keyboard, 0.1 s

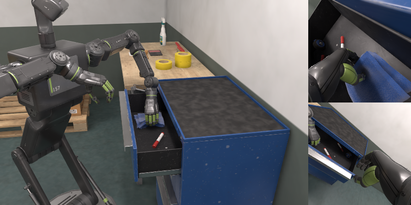R -202 441 960, 23 97 6, 95 -23 20, 25, tips 15 27 124, 21 67 125, 4 67 125, -12 67 121, -28 70 109. L -31 757 1345, 2 98 19, 3 -19 98, 25, tips 15 -29 123, 21 -67 124, 4 -70 125, -12 -68 122, -27 -70 110. Camera 1560, 0 43 90, 100 0 0

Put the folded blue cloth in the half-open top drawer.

R> x1 L> r1 s8 k1 q1 x7 thumb -1 2 2 index 0 0 1 ring 0 1 0 little 0 1 0
